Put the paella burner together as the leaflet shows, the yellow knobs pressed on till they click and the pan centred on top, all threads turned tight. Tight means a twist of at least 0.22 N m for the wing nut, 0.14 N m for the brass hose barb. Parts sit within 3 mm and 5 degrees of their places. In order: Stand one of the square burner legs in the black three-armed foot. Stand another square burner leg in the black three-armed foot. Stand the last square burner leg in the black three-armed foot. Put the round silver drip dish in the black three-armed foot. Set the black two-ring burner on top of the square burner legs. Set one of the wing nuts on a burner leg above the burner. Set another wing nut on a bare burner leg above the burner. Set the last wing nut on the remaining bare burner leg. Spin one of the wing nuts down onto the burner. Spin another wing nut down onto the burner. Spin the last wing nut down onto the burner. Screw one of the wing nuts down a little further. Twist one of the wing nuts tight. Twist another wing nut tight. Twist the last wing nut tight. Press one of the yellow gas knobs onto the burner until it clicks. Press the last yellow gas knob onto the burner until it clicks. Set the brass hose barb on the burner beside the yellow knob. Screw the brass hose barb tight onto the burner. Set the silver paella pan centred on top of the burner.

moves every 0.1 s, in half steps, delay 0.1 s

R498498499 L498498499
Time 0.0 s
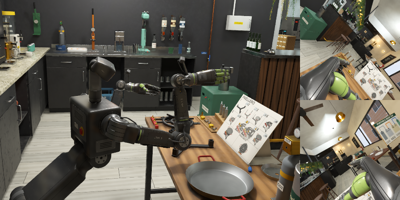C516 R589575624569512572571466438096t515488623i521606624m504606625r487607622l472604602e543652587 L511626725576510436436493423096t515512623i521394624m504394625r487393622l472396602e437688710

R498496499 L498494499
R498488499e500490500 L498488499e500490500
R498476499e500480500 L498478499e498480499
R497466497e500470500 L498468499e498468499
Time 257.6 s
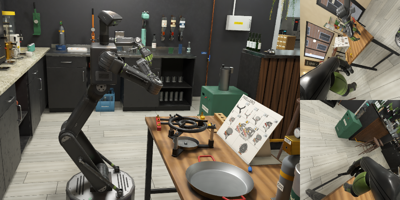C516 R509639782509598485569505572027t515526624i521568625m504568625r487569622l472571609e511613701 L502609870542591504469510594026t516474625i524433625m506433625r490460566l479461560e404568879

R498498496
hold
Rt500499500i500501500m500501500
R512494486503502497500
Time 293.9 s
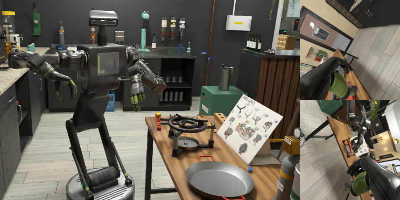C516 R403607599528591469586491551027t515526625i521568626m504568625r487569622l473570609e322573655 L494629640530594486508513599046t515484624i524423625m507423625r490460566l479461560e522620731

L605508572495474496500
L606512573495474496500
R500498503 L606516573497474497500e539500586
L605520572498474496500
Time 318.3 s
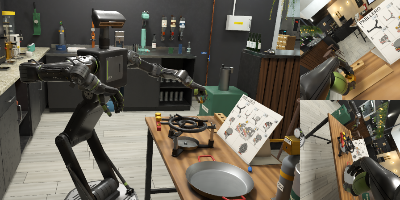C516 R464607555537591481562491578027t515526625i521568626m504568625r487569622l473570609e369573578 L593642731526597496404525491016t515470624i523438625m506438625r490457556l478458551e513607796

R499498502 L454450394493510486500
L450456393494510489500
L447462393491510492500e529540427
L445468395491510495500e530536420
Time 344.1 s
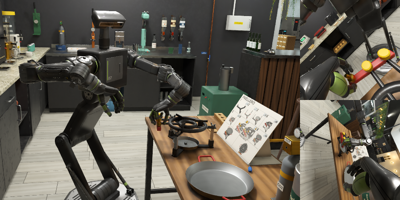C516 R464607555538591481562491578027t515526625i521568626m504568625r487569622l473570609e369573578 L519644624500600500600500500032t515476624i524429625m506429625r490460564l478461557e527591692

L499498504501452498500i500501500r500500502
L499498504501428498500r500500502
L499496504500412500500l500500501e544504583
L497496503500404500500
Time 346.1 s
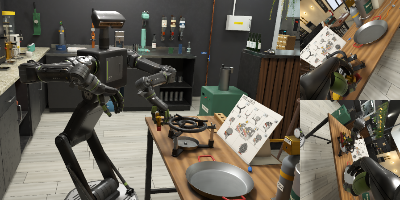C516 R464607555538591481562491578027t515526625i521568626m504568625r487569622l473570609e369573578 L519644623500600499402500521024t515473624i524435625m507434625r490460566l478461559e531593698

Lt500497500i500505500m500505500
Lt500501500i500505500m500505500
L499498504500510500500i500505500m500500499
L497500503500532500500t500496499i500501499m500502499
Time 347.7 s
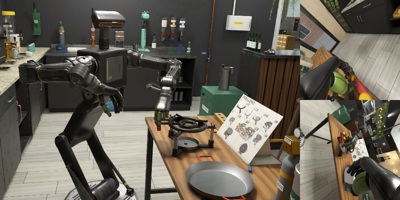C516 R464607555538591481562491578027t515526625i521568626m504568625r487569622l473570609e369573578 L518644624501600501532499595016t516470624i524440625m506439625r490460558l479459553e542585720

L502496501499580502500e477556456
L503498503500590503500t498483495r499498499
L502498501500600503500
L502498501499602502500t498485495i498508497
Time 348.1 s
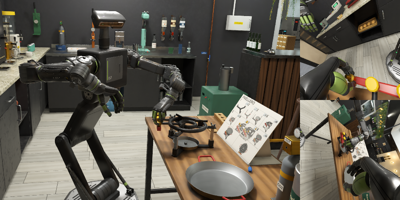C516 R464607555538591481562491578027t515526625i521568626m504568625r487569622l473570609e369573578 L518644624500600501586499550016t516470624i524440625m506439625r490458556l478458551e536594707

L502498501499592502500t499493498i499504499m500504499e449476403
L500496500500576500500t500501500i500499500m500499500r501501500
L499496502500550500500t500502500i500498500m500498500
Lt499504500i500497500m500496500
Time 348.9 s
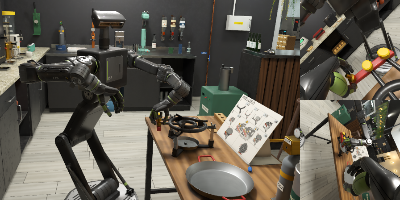C516 R464607555538591481562491578027t515526625i521568626m504568625r487569622l473570609e369573578 L519644624500600500600500496032t516478624i524430626m506431625r490460560l478459553e526591691

L499498502500496500500r500500502
L500498503500474500500t500499500i500501500r500500502l500500503e519496521
L500498503500448500500r500500502
L500498506500424500500r500500502l500500502
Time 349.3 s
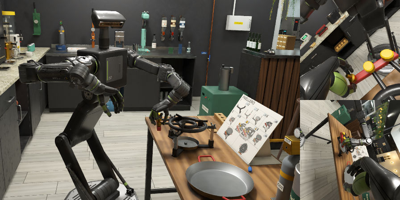C516 R464607554538591481562491578027t515526625i521568626m504568625r487569622l473570609e369573578 L519644623500600501600499509031t515477624i524430626m506430625r490460563l479461558e528590693

L500498506500410500500r500500502
L502498504500404500500r500500502e542496586
L499496502500402500500
L499496502498410499500
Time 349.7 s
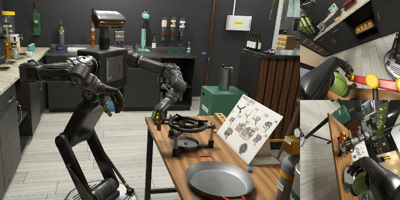C516 R465607555538591481562491578027t515526625i521568626m504568625r487569622l473570609e369573578 L519644624500600501567499574031t515476624i524430626m506430625r490460566l478461559e539590714

L497496503498420499500
L497498503500424500500
L497498503499428502500e505492515
L497498503497428500500e498536509
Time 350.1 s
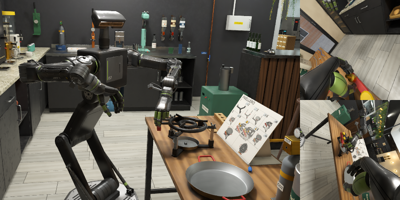C516 R464607555538591481562491578027t515526625i521568626m504568625r487569622l473570609e369573578 L519644624501600501524499597031t515476624i524430626m506430625r490460566l478460559e542585719

L500498503500422500500e490560496
L503496503500412500500
L502498501501406498500
L499498502500402497500i500502500m500501500
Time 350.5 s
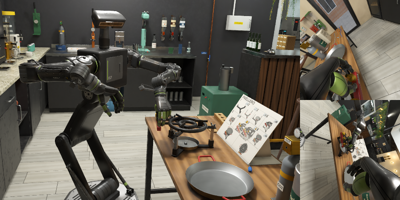C516 R465607555538591481562491578027t515526625i521568626m504568625r487569622l473570609e369573578 L519644624499600500465499594031t515476624i524430626m506430625r490460566l478460559e541593720

L499498502500412497500t500496500i500506500m500505500
L499498502501426498500
L500498503503452500500t500496500i500506500m500505500
L500498506501478498500t500496500i500506500m500505500
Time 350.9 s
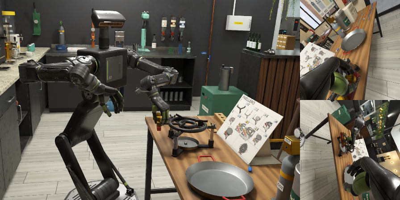C516 R464607555538591481562491578027t515526625i521568626m504568625r487569622l473570609e369573578 L518644623500600500419500559023t515473624i524436626m506435625r490460566l478460559e535597708

L500498506t500501500i500506500m500505500
Li499507500m500505500
L500498503502516501500t500495499i499503499m500502499
L497500503502538501500t501486497i498505498m500504498r500499498l500500498e514488523
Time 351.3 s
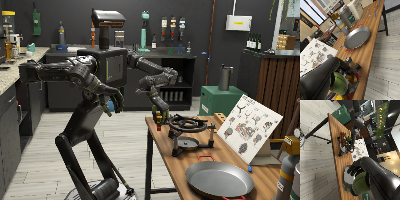C516 R464607555538591481562491578027t515526625i521568626m504568625r487569622l473570609e369573578 L519644623501600500417501555019t515474624i524441627m507439626r490460566l478460559e534598706

L499500504500562500500t501480494i498508496m499506496r500500497
L499498504500582500500t501480494i498509496m499507496r500500497l501500497
L500498506499592502500i499511496m499508496r500500497
L502498504499596502500r500500497l501499498e519478545
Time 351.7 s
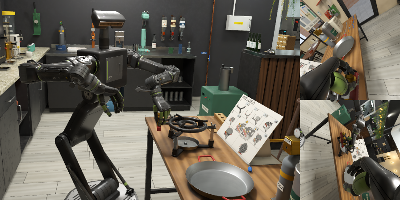C516 R464607555538591481562491578027t515526625i521568626m504568625r487569622l473570609e369573578 L518644624500600501453499588016t516470624i524440626m506439625r490460563l479460557e538595714

L500498503499590502500t500482495m500509497r500500497l501499498
L500498503499582502500r500500497l500500498e508472509
L502498504499578502500l500500498
L502498504499578502500r500499497l500500498
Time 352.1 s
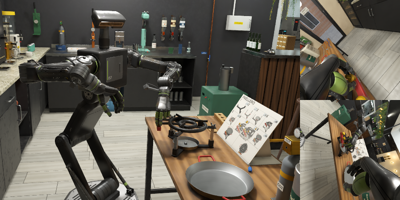C516 R464607555538591481562491578027t515526625i521568626m504568625r487569622l473570609e369573578 L518644624500600501514499599015t516470624i525440626m506439625r490460559l479460554e541590721

L502498504499580502500
L500498503499584502500i497511496l500499498
L500498503499590502500t500484495i497510496m500508496
L500498503499584502500t500493498i499505498m500504498l500500499
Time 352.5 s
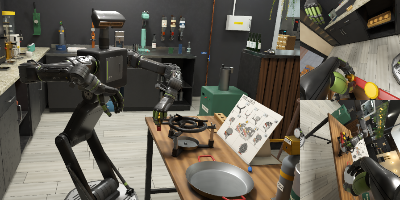C516 R464607555538591481562491578027t515526625i521568626m504568625r487569622l473570609e369573578 L519644624501600501573499568016t516470624i525440626m506439625r490459557l478459552e538594713

L500498503499568502500t500501500i501500500m500499500r500500501l500501501
L500498503499544502500t500503500i500498500m500498500
Lt500504500i500496500m500496500
Lt499507500i499490499m500492500r500500502l500500502
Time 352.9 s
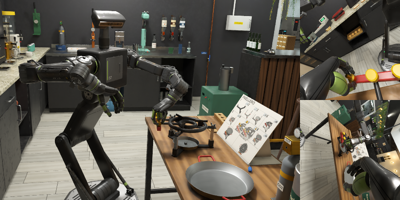C516 R464607555538591481562491578027t515526625i521568626m504568625r487569622l473570609e369573578 L519644624500600500592500540020t516473624i526438626m506437625r490459558l478460552e534595705

Lt499504500i499491499
Lt499501500i499495500m500496500r500499504l501501505
L499498502501492498500i499500500r500500504l500500503
L500498503501468498500m500501500l500500503e515492526
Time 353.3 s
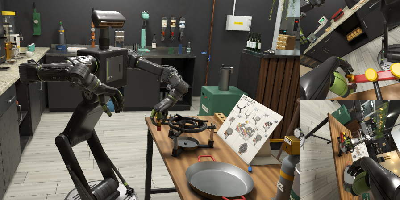C516 R464607555538591481562491578027t515526625i521568626m504568625r487569622l473570609e369573578 L519644624500600500592500540032t515477624i524429625m506430625r490459561l478461556e534595704

L500498503501442498500r500500502l500500502
L500498506500424500500r500500502l501501502
L499498504498414499500l501500501
L499498504498412499500r500500502l501500501
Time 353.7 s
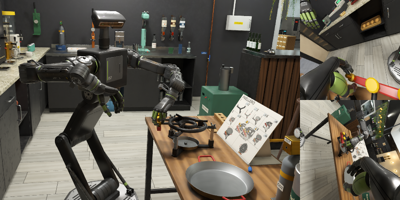C516 R464607555538591481562491578027t515526625i521568626m504568625r487569622l473570609e369573578 L519644624501600501559499581031t515476624i524430625m506430625r490459565l479461559e540592716

L497496503499416502500r500501501l500500501e511492533
L497496503499420502500e500526518
L497498503500414500500e488560505
L500500503501406498500e476574488
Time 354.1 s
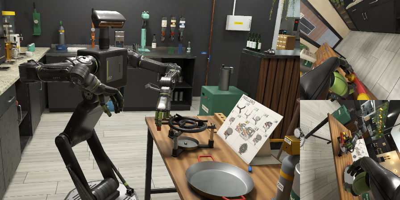C516 R464607555538591481562491578027t515526625i521568626m504568625r487569622l473570609e369573578 L519644624500600501510499600031t515476624i524430625m506431625r490460566l479461560e541593721

L503498503501398498500
L502498501498390499500t500499500m500501500
L500496500500398497500t500495500i500504500m500505500e472510434
L499498502501416498500
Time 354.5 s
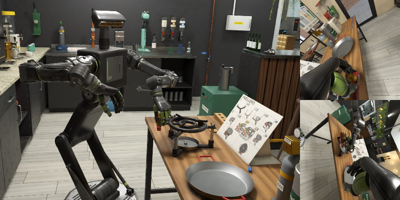C516 R464607555538591481562491578027t515526625i521568626m504568625r487569622l473570609e369573578 L519644624500600500439500579030t515476624i524430625m506431625r490460566l479461560e536605716

L500498503501446498500t500495500i500504500m500505500
L500500506501474498500t500501500i500504500m500505500
Li500504500m500505500
Li500504500m500505500
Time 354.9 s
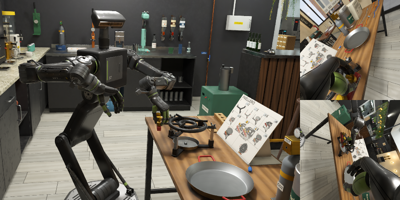C516 R464607555538591481562491578027t515526625i521568626m504568625r487569622l473570609e369573578 L519644624500600499417501555021t515474625i524436625m506438625r490460566l479461560e532606707

L499498502502516501500i500504500m500505500
L499498502502538501500i500504500m500505500
L497498503500562500500t501495499i499501500m500502499e524484542
L496498505500580500500t501490498i499503499m500503498r500500498l500500498
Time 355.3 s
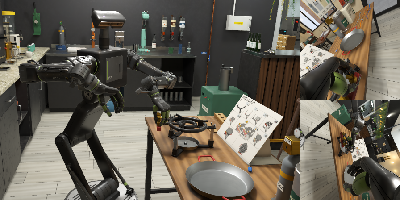C516 R465607555538591481562491578027t515526625i521568626m504568625r487569622l473570609e369573578 L519644624500600501433500574018t515474624i524439626m506443626r490460566l479461560e535604712

L496498505499590502500t501486497i499506498m500505497r500500497l501500497
L497498503499594502500t501485496i499509497m500508496
L497498503499592502500t501484495i498511496m500509495r500500497l501499497
L496498505499588502500r500500497e512470510
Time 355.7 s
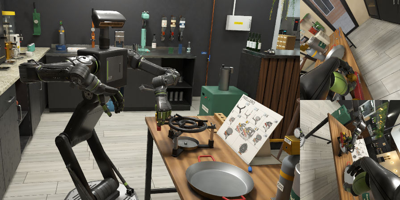C516 R465607555538591481562491578027t515526625i521568626m504568625r487569622l473570609e369573578 L519644624501600501486499599015t516470624i524438626m506442625r491460563l479461557e538601720

L496498505499586502500l500500498
L498498506500586503500t500486496r500500497l500500498
L498498506500588503500m499509496l500500498
L496498507500590503500e483496446
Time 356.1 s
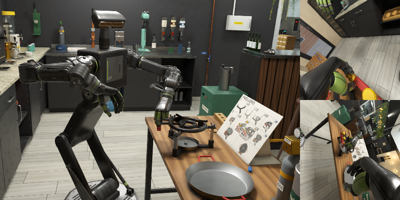C516 R464607555538591481562491578027t515526625i521568626m504568625r487569622l473570609e369573578 L519644623501600500547499588015t515470624i523437626m507442625r491460559l479460554e540597720

L496498507499590502500t500491498i499507498m499506498e478492434
L499498507500578500500t501498500i500502500m500502500r500500501l500500501e474492432
L499498507502558501500t501501500i500498500m501499500
L499498507502530501500t501503500i500496500m501497500
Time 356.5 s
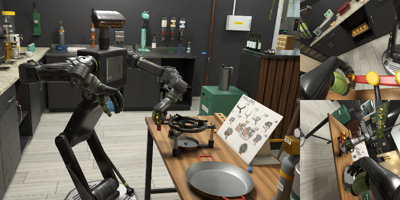C516 R464607555538591481562491578027t515526625i521568626m504568625r487569622l473570609e369573578 L519644623500600499588500547017t515471624i524436626m506441626r491460559l479460554e536597708

Lt500507500i500494500m501491499r500500501l500500501
Lt500507500i500494499m500489499r500500503l500501502
Lt500503500i500497499m499490499r499500503l500501504
Li500499500m499496500r499499503l500501504
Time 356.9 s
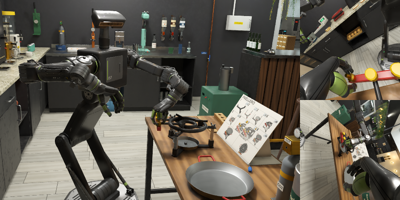C516 R465607555538591481562491578027t515526625i521568626m504568625r487569622l473570609e369573578 L519644624500600500592500540032t515477624i524430625m507431625r491460561l478461555e534596705

Lm500500501r500499503l500500502
Lr500500502l501500502
L500498503m500502500r500500502
hold
Lr500500501
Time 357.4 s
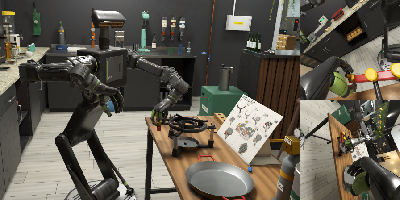C516 R464607555538591481562491578027t515526625i521568626m504568625r487569622l473570609e369573578 L519644624500600500592500540032t515477624i524430626m506430625r490460565l479461559e534596704

hold
hold
L499498502500484500500
L499498502501460498500
L499498504500434497500
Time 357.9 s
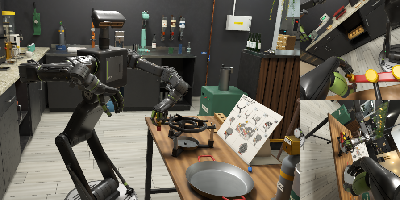C516 R464607555538591481562491578027t515526625i521568626m504568625r487569622l473570609e369573578 L519644623500600501588500548031t515477624i524430626m506430625r490460566l479461560e534596705

L500498506498414499500e529494567
L500498506500408500500
L497496503500412500500e516488543
L496496502500416500500e502520525
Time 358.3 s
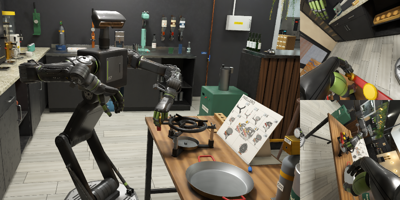C516 R464607555538591481562491578027t515526625i521568626m504568625r487569622l473570609e369573578 L519644624501600501538499593031t515477624i524430626m506430625r490460566l479461560e540595720

L497498503497416500500
L499498502498414499500
L500498503500408500500
L499498502500404500500
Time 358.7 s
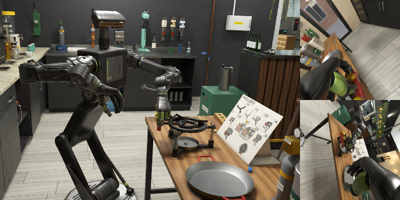C516 R464607555538591481562491578027t515526625i521568626m504568625r487569622l473570609e369573578 L519644624500600501485499599031t515477624i524430626m506430625r490460566l479461560e540598722

L500496500500402500500
L500498500501406498500t500496500i500506500m500505500
L500498503501418498500
L499498504501438498500t500496500i500506500m500505500
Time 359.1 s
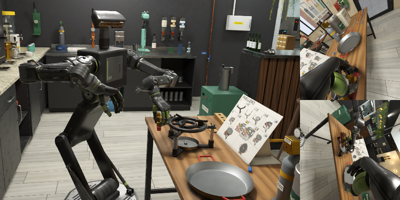C516 R464607555538591481562491578027t515526625i521568626m504568625r487569622l473570609e369573578 L519644624500600500426500567027t515475624i524433626m506433625r490460566l479461560e535603712

L499498504501466498500t500496500i500506500m500505500
Li500506500m500505500
Lt500501500m500505500
L500498503500504500500t500496499i499503499m500502499
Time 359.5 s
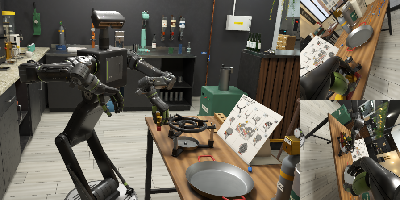C516 R464607555538591481562491578027t515526625i521568626m504568625r487569622l473570609e369573578 L519644624500600500413500549019t515472624i524438626m506438626r490460566l479461560e531605705

L499500504500522500500t501488497i499506498m500504498r500500498l500499498
L499500504500544500500t501481495i498509497m500506497r500500497l500500497
L499498504500566500500t501481494i498510496m500507496r500500497e526482543
L500498503500578500500t501481494i498511496m499508496r500500497l501500497
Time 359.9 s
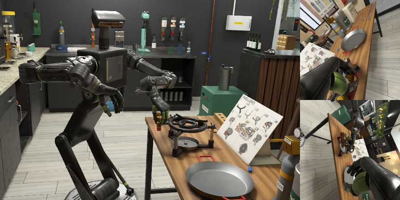C516 R464607555538591481562491578027t515526625i521568626m504568625r487569622l473570609e369573578 L519644624501600500426500567016t516471624i524439626m506439625r490460563l479461557e533604709

L500498503500584500500r500500497
L500498503500582500500r500500497l501499498
L500498503499568502500m500508497r500500497l500500498
L500496503499552502500
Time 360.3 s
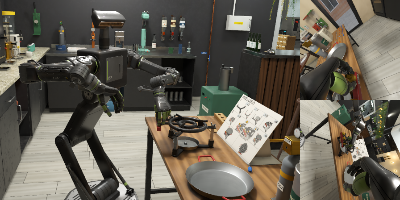C516 R464607555538591481562491578027t515526625i521568626m504568625r487569622l473570609e369573578 L518644624501600500481500598016t516470624i524439626m505440624r490460560l479460554e539600720

L500496503499530502500r500499497l500500498
hold
hold
Lt500482494i498512496r499499499l500499499
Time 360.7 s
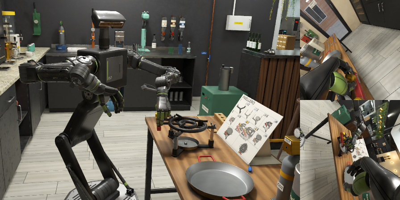C516 R464607555538591481562491578027t515526625i521568626m504568625r487569622l473570609e369573578 L519644624500600500494500600016t516470624i524439626m506440625r491459557l479460552e540599722

Lt499488497i499509498m500505499
Lr499499499l500499499
L502496507i498509497m500505498r500498499l500499499
hold
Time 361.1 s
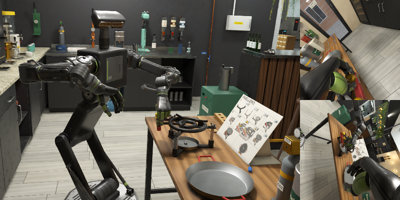C516 R464607555538591481562491578027t515526625i521568626m504568625r487569622l473570609e369573578 L519644624500600500494500600016t515470624i525439626m506439626r490458556l478459551e540599722

Lt500487496m500506497
Lt500485495i498511496m500507497
Lt500483495i498512496
Lt501479493i497515495m500510496
Lt502474490i496518493m500513494
L502498504501502498500t502473489
L502498504501514498500
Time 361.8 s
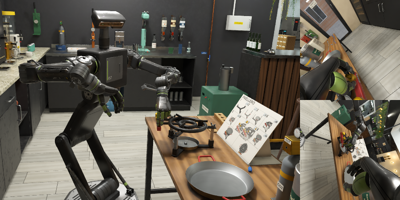C516 R464607555538591481562491578027t515526625i521568626m504568625r487569622l473570609e369573578 L519644624500600500494500600015t515469624i524438626m506439625r490457556l478458551e540599722

L500496506500528500500
L500496506500540500500i497519493e503488497
L502498504502548501500
L499498504502550501500
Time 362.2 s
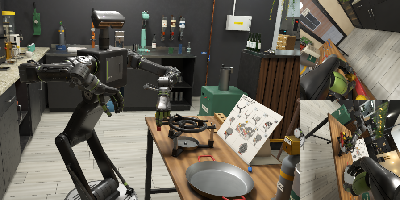C516 R464607555538591481562491578027t515526625i521568626m504568625r487569622l473570609e369573578 L519644624501600500516500599015t516469624i525439626m506439625r490457556l478458551e540597722

L499498504500552500500
L499498504500554500500
L498498506502554501500
L498498506502552501500
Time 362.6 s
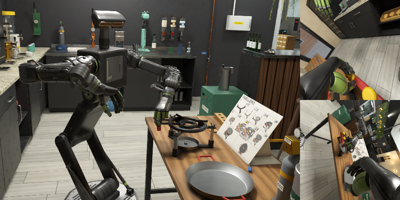C516 R464607555538591481562491578027t515526625i521568626m504568625r487569622l473570609e369573578 L519644624501600500547500588014t517469624i525438626m506440625r490457556l478458551e539598719

L498498506500552500500
L496498507500554500500t497474489i496520492
L496496507502552501500
L496496507502546501500t494474490i495520492
